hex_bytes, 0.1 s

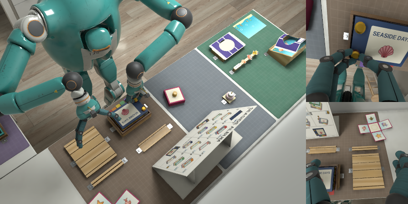R -145 1022 436, 39 77 -50, -77 -3 -64, 126, tips 0 -93 133, 12 92 135, -12 91 135. L -17 1140 664, 0 100 1, -68 1 -73, 7, tips 0 12 144, 12 -17 147, -12 -8 145. Base. Camera 2016, 5 87 50, 100 -6 0

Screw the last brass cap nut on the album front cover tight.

800800800800800800000800800800800800800800800800800800800800800800FFF8008CB8728007328598007B2827800800800
